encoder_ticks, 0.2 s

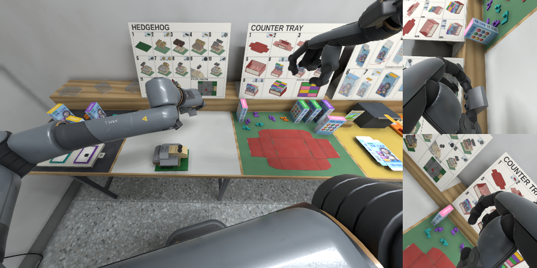R joints 124 135 -91 140 101 -81 30, 399 -378 304, -1 0 -100, 100 1 -1, 23, tips 17 19 108, 26 74 109, 6 44 74, -13 40 66. L joints 72 44 -72 117 40 -54 17, 563 -84 120, 51 6 -86, -27 96 -10, 14, tips 17 -25 107, 26 -67 109, 6 -44 64, -13 -42 57. Torso joints 524. Head -14 51. Camera 124 -18 494, 61 -15 -77, -24 -97 0
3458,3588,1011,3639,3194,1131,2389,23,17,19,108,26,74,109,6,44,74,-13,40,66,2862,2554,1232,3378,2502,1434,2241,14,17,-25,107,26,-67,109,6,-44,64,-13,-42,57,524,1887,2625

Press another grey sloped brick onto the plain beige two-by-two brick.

3458,3588,1011,3639,3193,1131,2389,24,18,19,108,26,74,109,6,43,74,-13,41,66,2887,2673,1232,3442,2766,1593,1933,0,19,-41,101,25,-50,100,6,-45,64,-13,-43,56,524,1888,2624
